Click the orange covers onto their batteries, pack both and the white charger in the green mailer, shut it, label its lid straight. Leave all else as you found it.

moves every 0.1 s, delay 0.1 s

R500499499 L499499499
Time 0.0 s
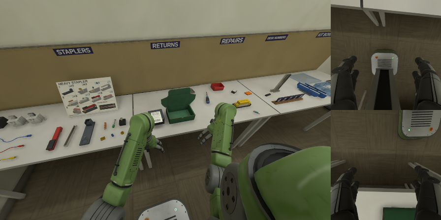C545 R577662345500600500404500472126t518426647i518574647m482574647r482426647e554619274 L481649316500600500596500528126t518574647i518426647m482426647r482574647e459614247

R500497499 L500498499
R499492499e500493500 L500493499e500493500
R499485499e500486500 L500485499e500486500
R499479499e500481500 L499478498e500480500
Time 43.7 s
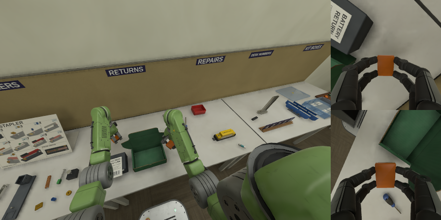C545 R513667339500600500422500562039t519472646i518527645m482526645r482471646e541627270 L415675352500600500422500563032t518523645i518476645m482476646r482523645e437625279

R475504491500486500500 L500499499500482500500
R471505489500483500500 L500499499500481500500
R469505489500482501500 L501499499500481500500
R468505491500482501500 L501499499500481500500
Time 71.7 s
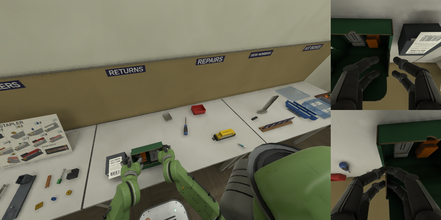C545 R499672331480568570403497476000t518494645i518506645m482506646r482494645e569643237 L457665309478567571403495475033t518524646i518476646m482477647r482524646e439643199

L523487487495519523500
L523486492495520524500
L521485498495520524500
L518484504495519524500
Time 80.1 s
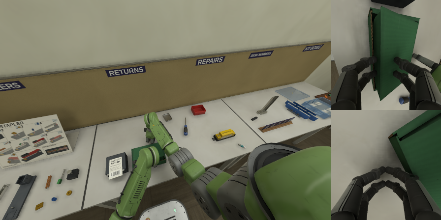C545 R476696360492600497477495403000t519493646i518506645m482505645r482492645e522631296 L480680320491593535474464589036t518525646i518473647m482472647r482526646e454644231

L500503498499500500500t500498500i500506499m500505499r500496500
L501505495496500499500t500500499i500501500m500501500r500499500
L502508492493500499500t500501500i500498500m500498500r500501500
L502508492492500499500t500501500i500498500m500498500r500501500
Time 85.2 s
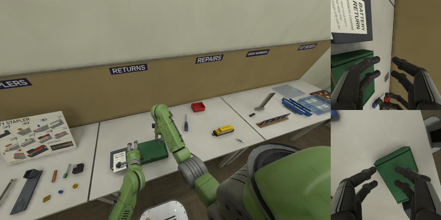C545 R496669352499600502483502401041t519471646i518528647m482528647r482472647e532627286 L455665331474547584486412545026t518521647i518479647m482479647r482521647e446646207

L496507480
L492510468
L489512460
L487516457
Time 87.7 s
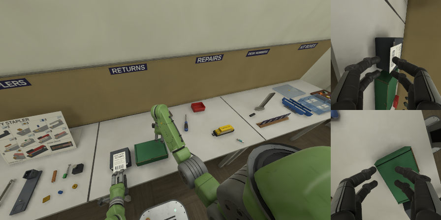C545 R495669351499600502483502401041t519471646i518528647m482528647r482472647e531626285 L437685296473547584486412545026t518521647i518479647m482479647r482521647e447630171

hold
L497499505500499500500
L494498511
L493498515501499500500
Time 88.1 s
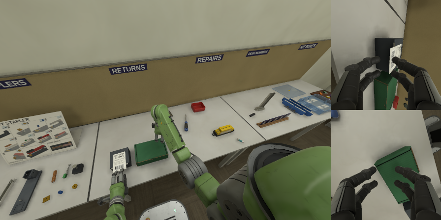C545 R496669351499600502483502401041t519471646i518528647m482528647r482472647e531626285 L437685297473547584486412545026t518521647i518479647m482479647r482521647e448630172

L495498514
L498499508
hold
L500500499
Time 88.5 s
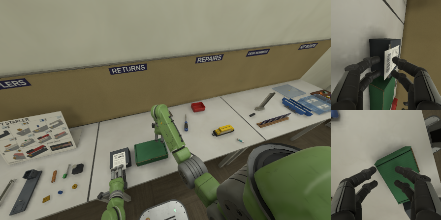C545 R495669351499600502483502401041t519471646i518528647m482528647r482472647e531626285 L434684302472547584485412544026t518521647i518479647m482479647r482521647e454633176

Lt500497500i500503500m500503500r500497500
Lt500494500i500505500m500505500r500495500
Li500505500
Lt500494500i500505500m500505500r500495500
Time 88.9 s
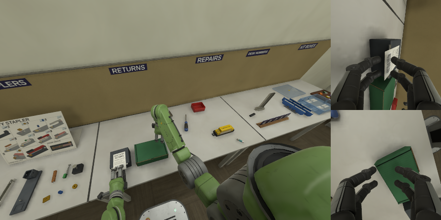C545 R495669351499600502483502401041t519471646i518528647m482528647r482472647e531626285 L434685302472547584485411544019t518517647i518482647m482483647r482518647e454633176

Lt500494500i500505500m500505500r500495500
Lt500494500i500505500m500505500r500495500
Lt500494500i500505500m500505500r500495500
Lt500494500i500505500m500505500r500495500
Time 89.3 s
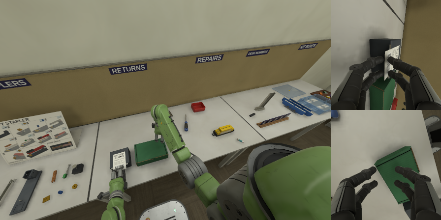C545 R495669351499600502483502401041t519471646i518528647m482528647r482472647e531626285 L434685302472547584485412544007t518510647i518488647m482488647r482512647e454633176

Lt500495500i500505500m500505500r500495500
Lt500499500i500505500m500505500r500495500
Lt500497499i500502499m500502499r500498499
Lt500492496i500509496m500509496r500492496
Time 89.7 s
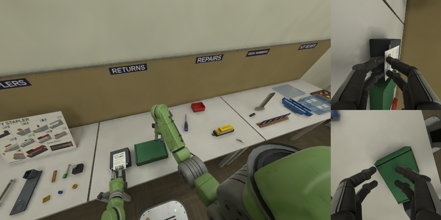C545 R495669351499600502483502401041t519471646i518528647m482528647r482472647e531627285 L434685302472547584485411544000t518507648i518491647m482492647r482508647e454633176

Lt500487493i500515492m500516492r500485492
Lt500485492i500519490m500519490r500481490
Lr500483491
hold
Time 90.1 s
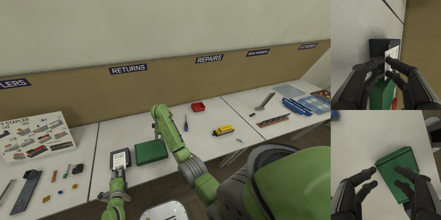C545 R495669351499600502483502401041t519471646i518528647m482528647r482472647e531627285 L434684303472546584485411544000t518505646i518493646m482493646r482506646e454633176

hold
R501499500 L501494499r500484492
R502500501 L501487499
R502500501 L501483498
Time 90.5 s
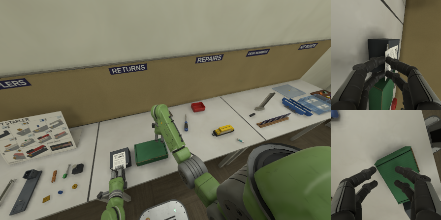C545 R496669352499600502483502401041t519471646i518528647m482528647r482472647e531626285 L434683303472546584485411544000t518505646i518494646m482494646r482506645e454633176

L501481497
L502477495500500500500
L504476494
L510476498
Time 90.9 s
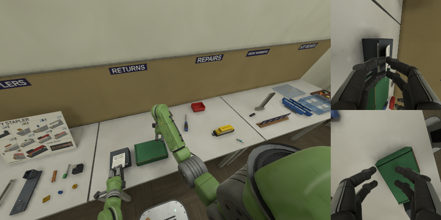C545 R496669352499600502483502401041t519471646i518528647m482528647r482472647e531626285 L435674301472547584485412545000t518505646i518494645m482495645r482506646e454630174

Re500499500 L518478505e460506507
L529487515500501500500
L538494524
L544497528500501500500
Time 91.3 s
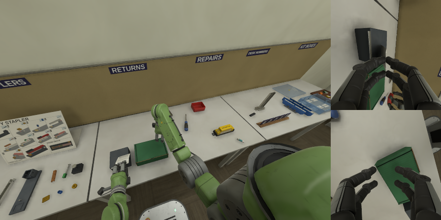C545 R496668352499600502483502401041t519471646i518528647m482528647r482472647e532625285 L444666306473547584486412545000t518505646i518494645m482495645r482506646e439632178

L546498529
L546498528500501500500
L546498527
L543498525500501500500
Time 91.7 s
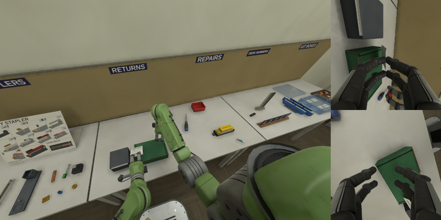C545 R496668352499600502483502401041t519471646i518528647m482528647r482472647e532625285 L463665318473546585486411544000t518505646i518494645m482495645r482506646e434642200

L539499524499502500500
L530499518
L519499511
R500499499 L511499505
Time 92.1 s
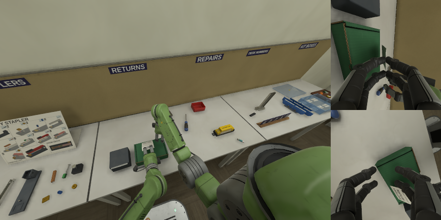C545 R496668352499600502483502401041t519471646i518528647m482528647r482472647e531625285 L477665327474547585487412545000t518505646i518494645m482495645r482506646e443647216

L505499502
L502499500
hold
hold
R492501498t500502500i500497500m500497500r500503500 L501508500
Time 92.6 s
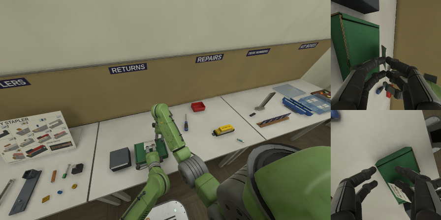C545 R496668352499600502483502401041t519471646i518528647m482528647r482472647e531625285 L480665328475547585487412545000t518505646i518494645m482495645r482506646e445647219

R483503496t500508500i500491500m500491500r500509500 L501516499
R473506494t500511500i500488500m500488500r500512500 L501518497498500499500
R466508493i500492500m500496500r500508500 L501516495496500498500
R464509493t500508498i500487496m500487496r500512496 L501515495495500498500
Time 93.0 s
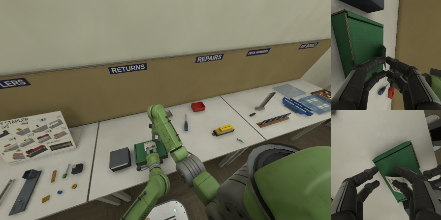C545 R489670351499600502483502401027t519478646i518521647m482521647r482479647e528626286 L481670328475548584486412546000t518505646i518494645m482495645r482506646e445648219

R466511493t500501500i500498500m500497500r500502500 L501514495494500499500
R477516494t500503499i500494498m500494498r500505498 L501513496495500499500
R489520495t500513496i500483493m500483493r500517493 L501511498496500498500
R496519496t499500500i500499500m500499500r500501500 L501507498497500499500
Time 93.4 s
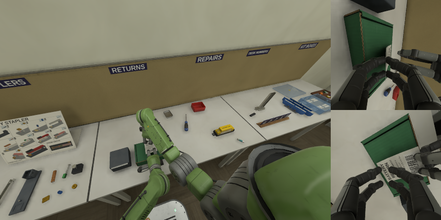C545 R476675348500600502483502401014t519484646i518514646m482514646r482486646e522627287 L481677327476555580484416553000t518505646i518494645m482495645r482506646e446648219

R500516498t500507497i500490496m500489496r500510496
R501513499t500494503i500510504m500508504r500492504 Lt500486493i500516492m500515492r500483491
R501511499 Lt500489495i500512495m500512495r500487494
R501506499m500508503r500492503 Lt500496498i500504498m500504498r500496498
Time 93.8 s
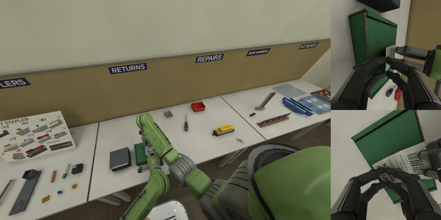C545 R474683347499600502483501401000t519490644i518506643m482507644r482493643e522630286 L481679326477557579484418555000t518505646i518494645m482495645r482506646e446648219

Rt500495502i500506502 Lt500501500i500499500m500499500r500501500
Rt500494502i500506502m500505501r500496501 Lt500501500i500499500r500501500
Ri500507503m500505502r500496502 Lt500502500i500499500m500498500r500502500
Rt500494503m500506502r500496502 Lt500502500i500498500m500498500r500502500
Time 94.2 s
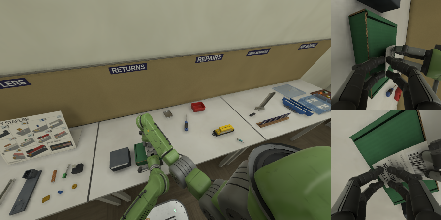C545 R474683348499600502483502401008t519488645i518512645m482512645r482487646e522631287 L481679327477557579484418555000t518507647i518492646m482493646r482507646e446648219

Ri500506503m500506502r500495502 Lt500507500i500494500m500494500r500506500
Rt499494502i500507502m500506502r500497501 Li500493500m500491500
Ri500507502r500497501 Lt500505500i500496501m500491501r500505501
Rm500505502 Li500498501m500493501
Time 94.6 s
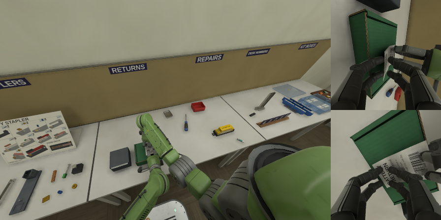C545 R474683348499600502483502401010t519487646i518513646m482514646r482485647e522631287 L481679327477557579484418555007t518511647i518489646m482490646r482511646e446648219

Rt500494502 Lt500501500m500495501
Rm500505502 L501499498m500497500r500501500
Ri500506502 L501499497
L502500497
